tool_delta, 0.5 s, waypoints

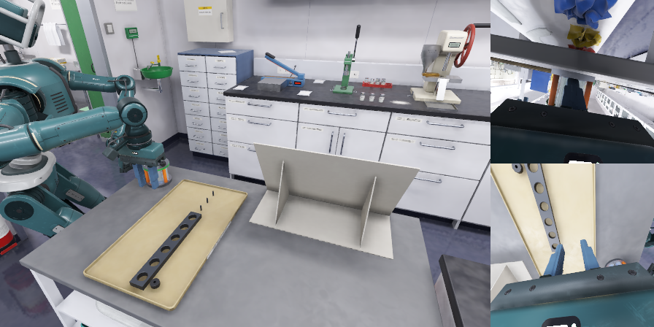R -279 414 635, 0 100 1, -96 0 28, 31. L -402 568 944, 78 39 -50, 54 -1 84, 0. Base. Camera 592, -1 49 87, 100 2 0

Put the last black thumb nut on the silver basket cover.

R606439519500501424500 L511500503500504500501 B500500500
